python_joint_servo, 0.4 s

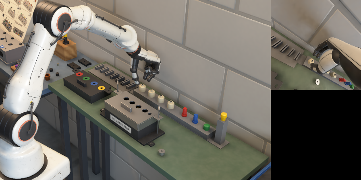R joints 2 28 97 -24 24 19, 755 -26 90, -1 0 -100, 98 -21 -1, 37, tips 22 38 176, 33 95 178, 9 96 177, -14 57 93, -30 55 84. Torso joints 505. Base. Camera -578 -896 1059, 69 47 -54, 57 -82 2
arm.servo_j([0.034, 0.481, 1.685, -0.419, 0.415, 0.335])
arm.gripper.move(0.037)
arm.move_thumb(0.022, 0.038, 0.176)
arm.move_index(0.033, 0.095, 0.178)
arm.move_middle(0.009, 0.096, 0.177)
arm.move_ring(-0.014, 0.057, 0.093)
arm.move_little(-0.030, 0.055, 0.084)
torso.move(0.505)
base.move(0.000, 0.000, 0.000)

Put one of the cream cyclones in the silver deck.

arm.servo_j([0.036, 0.486, 1.698, -0.429, 0.385, 0.361])
arm.gripper.move(0.042)
arm.move_thumb(0.021, 0.035, 0.177)
arm.move_index(0.034, 0.098, 0.178)
arm.move_middle(0.009, 0.098, 0.178)
arm.move_ring(-0.014, 0.057, 0.094)
arm.move_little(-0.029, 0.056, 0.084)
